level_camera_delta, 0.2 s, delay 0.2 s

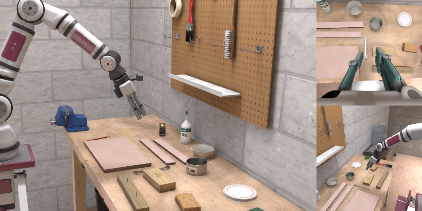R -74 421 1591, 45 88 12, 36 -6 -93, 34. Camera 697, 0 24 97, 100 -1 0

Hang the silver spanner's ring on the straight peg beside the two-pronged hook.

R545591525495500518501
